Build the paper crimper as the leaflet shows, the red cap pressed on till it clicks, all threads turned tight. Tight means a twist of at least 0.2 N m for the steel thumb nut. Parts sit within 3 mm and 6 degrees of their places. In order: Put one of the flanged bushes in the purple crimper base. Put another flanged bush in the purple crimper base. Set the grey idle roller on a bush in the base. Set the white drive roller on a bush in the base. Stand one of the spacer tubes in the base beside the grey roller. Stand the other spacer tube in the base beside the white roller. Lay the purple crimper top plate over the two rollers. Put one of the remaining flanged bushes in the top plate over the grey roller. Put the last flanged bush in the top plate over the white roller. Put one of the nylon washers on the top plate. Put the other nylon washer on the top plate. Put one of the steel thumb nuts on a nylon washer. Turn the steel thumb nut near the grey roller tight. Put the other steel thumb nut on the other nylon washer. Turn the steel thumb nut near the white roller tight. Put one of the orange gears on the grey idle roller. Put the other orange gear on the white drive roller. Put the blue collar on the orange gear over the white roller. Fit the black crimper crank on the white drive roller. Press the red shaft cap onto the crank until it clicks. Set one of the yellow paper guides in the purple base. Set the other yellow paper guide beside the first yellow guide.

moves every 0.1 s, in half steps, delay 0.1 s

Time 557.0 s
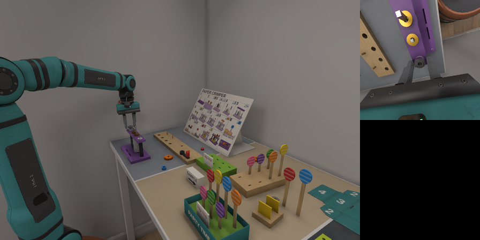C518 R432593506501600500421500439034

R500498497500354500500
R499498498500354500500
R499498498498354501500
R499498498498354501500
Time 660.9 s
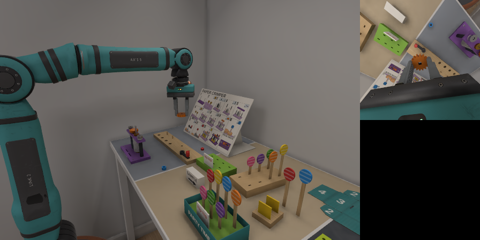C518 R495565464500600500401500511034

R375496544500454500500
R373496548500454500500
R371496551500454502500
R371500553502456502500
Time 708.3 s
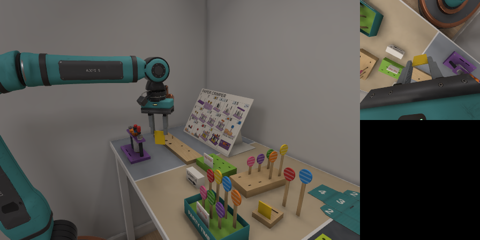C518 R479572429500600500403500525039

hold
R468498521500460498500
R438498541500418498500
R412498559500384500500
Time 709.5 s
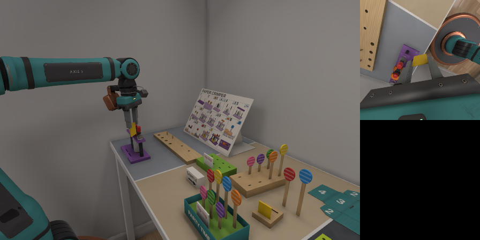C518 R446572457501600499473500404039

R432538622500382502500
R448572600500404502500
R463602571502428502500
R479626539502456501500
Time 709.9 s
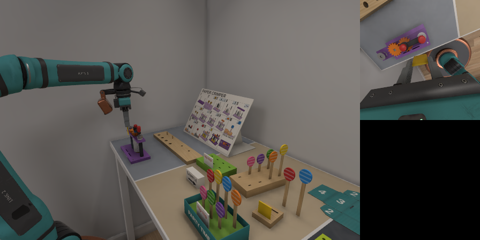C518 R436580475500600499536499407039

R488634517
R496614504
R498582499
R498546499
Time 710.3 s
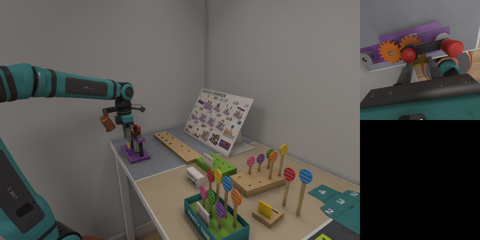C518 R434602479500600500548500412039

R498522499
hold
hold
hold
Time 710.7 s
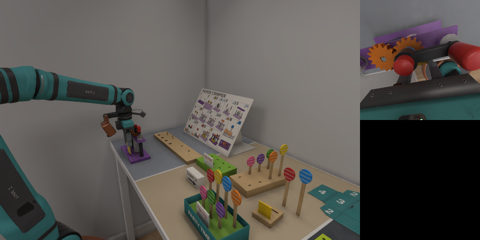C518 R434605479500600500548500412039

hold
R499498497
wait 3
R501506498
R501514498499500502500
R501520498
R499522497
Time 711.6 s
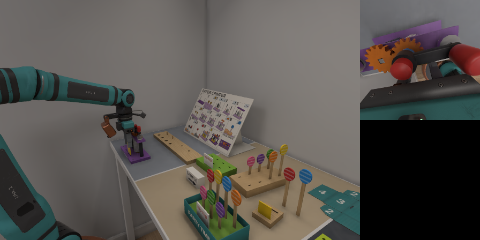C518 R434607479500600500548500412039

R498520499
R498518499
R498512499
hold
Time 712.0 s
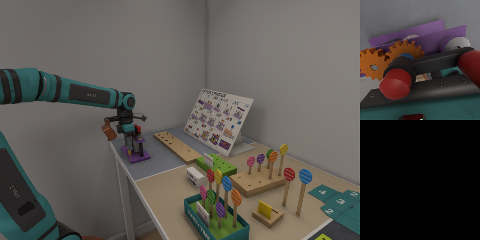C518 R434610479499600499548500412039

hold
hold
R499500497500500500510
R499500497500500500508
hold
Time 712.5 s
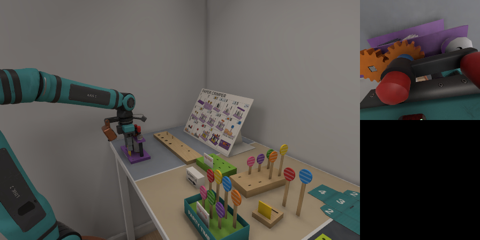C518 R434610478500600500548500412049

hold
hold
hold
R500484500
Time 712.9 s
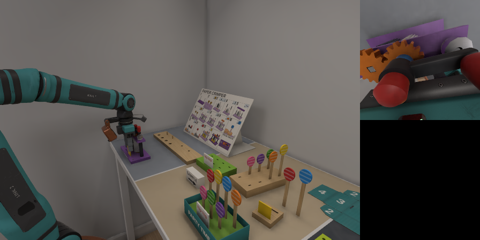C518 R434610478499600500548500412047

R498466499
R499438497
R500416496
R503394490500506500500
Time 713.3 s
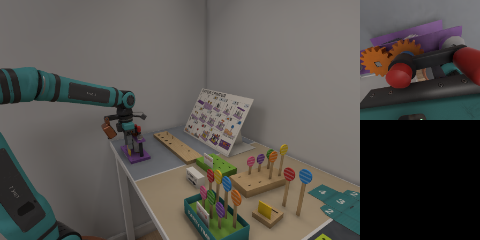C518 R434604478499600500548500412047

R505380482500510500469
R510382469500516500500
R513392457500518500500
R519412443500518500500
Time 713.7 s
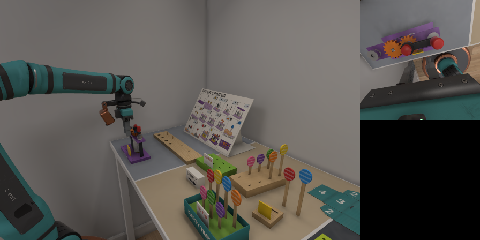C518 R436586475499600500543500410016

R525432432500520500500
R533456418500520500500
R539474408500522500500
R553488400498526499500
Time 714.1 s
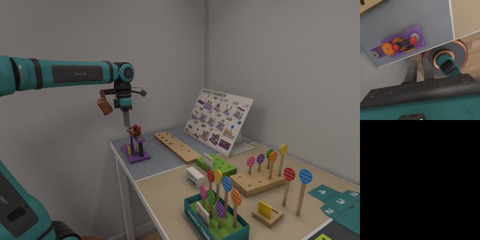C518 R439576466499600500534501406016

R568494396499530497500
R584498395499532498500
R595500397499534498500
R603500402498536500500
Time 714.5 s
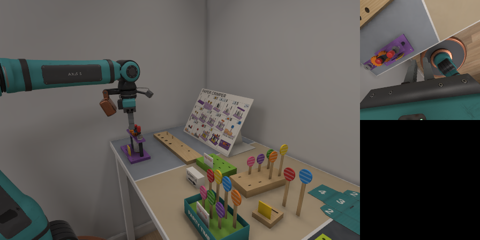C518 R451574448499600501517501401016

R609500405498538500500
R613500408498538500500
R614500408498538498500
R617500410498540498500
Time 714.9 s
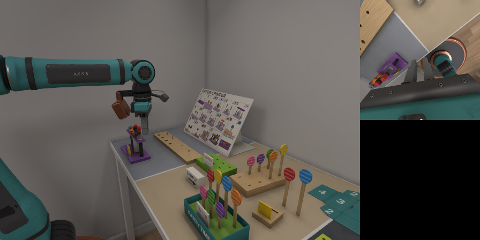C518 R467574434499600501498501400016

R616500414498540498500
R618500415498540498500
R619500417498540498500
R620500417498540499500
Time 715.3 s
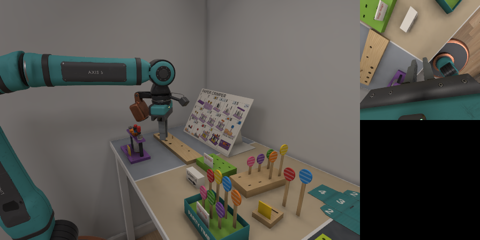C518 R488574419499600501474500404016

R622500419499538498500
R621500419499538498500
R623500421499538498500
R622502422497538499500
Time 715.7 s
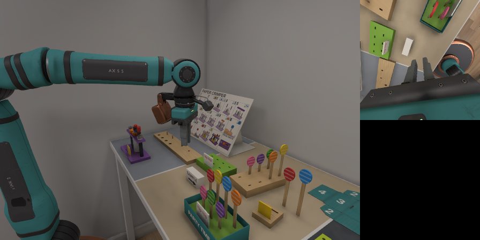C518 R505574407499600501456500410016

R621504422497536499500
R618508422499534498500
R617512423499532498500
R614520425499532498500
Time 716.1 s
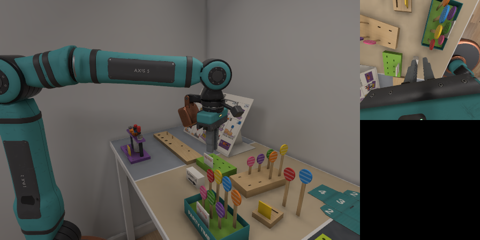C518 R528575393499600501436500423016

R610530428499530498500
R599542433499526499500
R587552442499522499500
R571562453499518499500
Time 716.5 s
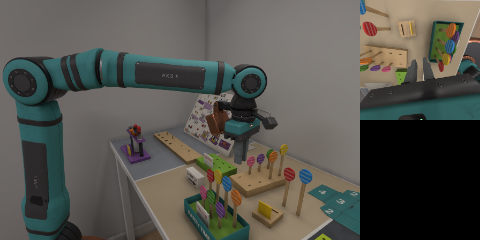C518 R546581381499600500424500435016

R555570463498516499500
R538576474500512497500
R523578483
R511566491
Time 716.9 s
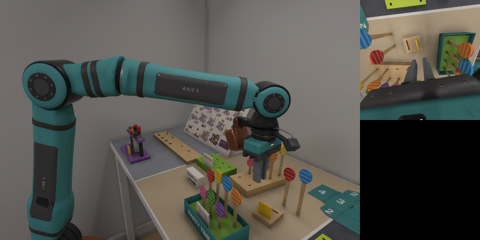C518 R555591376499600500419499441016

R503550495
R500526497
R498510499500500500500
hold
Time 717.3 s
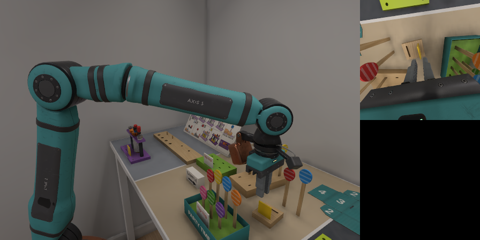C518 R557601374500600500419500442016

hold
hold
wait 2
R496508499
R496518499
